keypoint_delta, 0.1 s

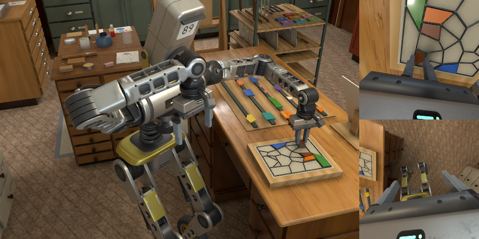R 13 579 841, 0 100 0, -73 0 -68, 110. L 461 881 1181, 1 100 0, -98 1 -18, 23. Base. Camera 931, -3 54 84, 100 5 0

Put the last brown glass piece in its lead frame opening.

R500500500 L500505500505500501496501499 B500500500
